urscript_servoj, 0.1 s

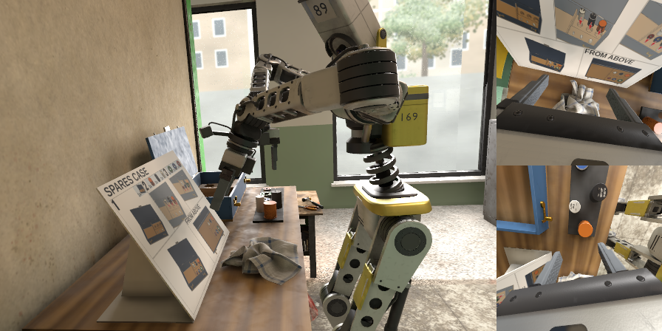R joints 119 18 -116 116 -71 64 -19, 339 -35 181, 0 0 -100, -96 -29 0, 68. L joints 116 71 -121 127 72 -65 57, 431 276 181, 42 -2 -91, -5 -100 0, 110. Torso joints 442. Base. Camera 310 1045 403, 7 -98 -19, -100 -5 -6
servoj([2.0769, 0.3120, -2.0313, 2.0270, -1.2323, 1.1220, -0.3378]) # right
rq_move(97) # right
servoj([2.0231, 1.2306, -2.1042, 2.2119, 1.2567, -1.1396, 0.9949]) # left
rq_move(0) # left
set_torso([0.442])
set_base([0.000, 0.000, 0.0000])

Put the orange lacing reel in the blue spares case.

servoj([2.0734, 0.2941, -2.1030, 2.0699, -1.2798, 1.0409, -0.1402]) # right
servoj([2.0226, 1.2302, -2.1044, 2.2121, 1.2556, -1.1391, 0.9958]) # left
set_base([0.000, 0.000, -0.0002])
